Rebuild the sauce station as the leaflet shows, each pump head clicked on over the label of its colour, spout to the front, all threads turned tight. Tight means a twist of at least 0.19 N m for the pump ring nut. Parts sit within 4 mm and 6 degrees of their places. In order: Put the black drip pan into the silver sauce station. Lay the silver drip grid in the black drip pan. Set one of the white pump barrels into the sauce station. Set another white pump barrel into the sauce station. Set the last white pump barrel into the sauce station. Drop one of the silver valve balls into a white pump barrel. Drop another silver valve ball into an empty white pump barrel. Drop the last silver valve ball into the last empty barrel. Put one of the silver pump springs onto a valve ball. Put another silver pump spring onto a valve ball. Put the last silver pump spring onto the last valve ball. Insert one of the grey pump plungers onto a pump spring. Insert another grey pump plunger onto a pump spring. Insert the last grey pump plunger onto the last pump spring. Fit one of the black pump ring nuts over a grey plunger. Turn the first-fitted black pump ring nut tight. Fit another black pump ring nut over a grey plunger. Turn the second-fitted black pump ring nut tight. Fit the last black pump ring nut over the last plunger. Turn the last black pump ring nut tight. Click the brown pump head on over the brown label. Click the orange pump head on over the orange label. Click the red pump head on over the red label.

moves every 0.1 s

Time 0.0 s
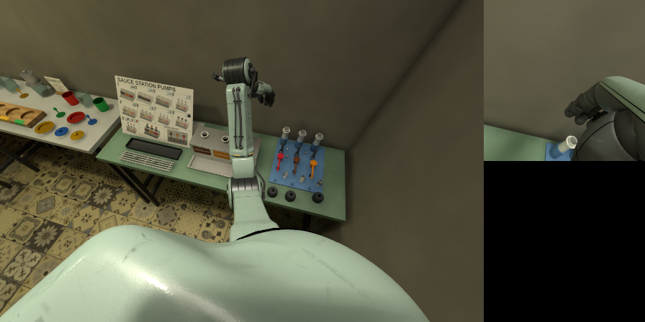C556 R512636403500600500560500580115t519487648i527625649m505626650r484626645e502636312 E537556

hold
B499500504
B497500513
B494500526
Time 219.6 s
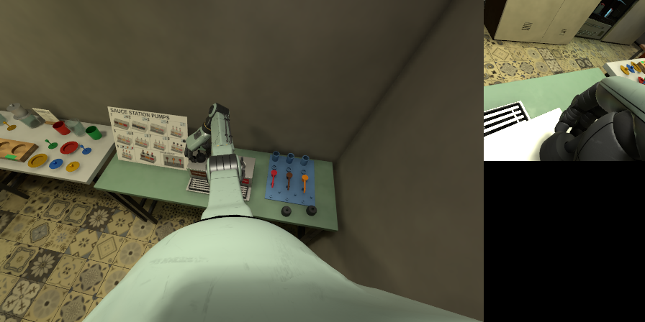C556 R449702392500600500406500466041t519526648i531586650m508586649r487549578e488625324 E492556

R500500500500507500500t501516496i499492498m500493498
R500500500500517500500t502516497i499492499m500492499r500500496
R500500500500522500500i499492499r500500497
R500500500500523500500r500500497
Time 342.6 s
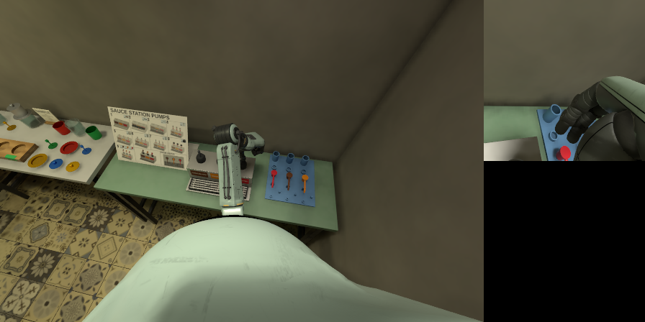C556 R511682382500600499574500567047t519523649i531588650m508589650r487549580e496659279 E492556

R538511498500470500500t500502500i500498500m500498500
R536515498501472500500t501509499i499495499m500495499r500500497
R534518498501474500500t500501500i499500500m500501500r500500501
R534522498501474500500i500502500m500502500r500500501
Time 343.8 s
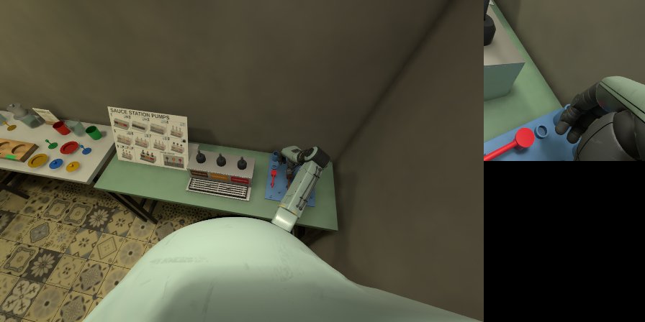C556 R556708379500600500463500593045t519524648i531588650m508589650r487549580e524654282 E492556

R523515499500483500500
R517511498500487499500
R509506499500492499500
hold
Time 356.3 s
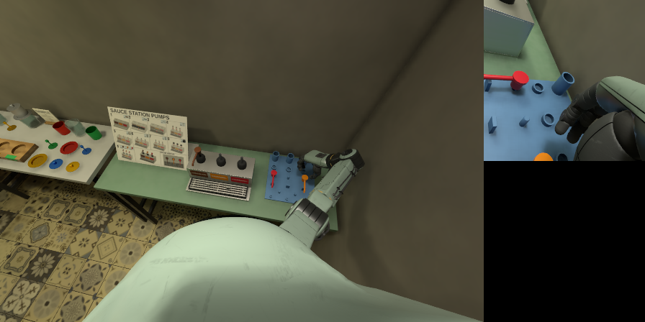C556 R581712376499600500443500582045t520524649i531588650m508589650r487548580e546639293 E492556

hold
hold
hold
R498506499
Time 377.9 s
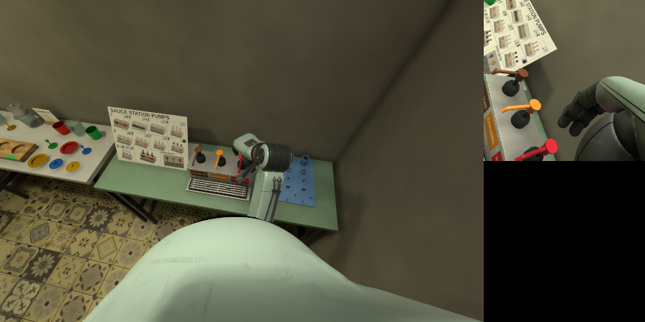C556 R503656355503598517450486586070t519512649i531601650m508601650r487548580e504663263 E492556

done
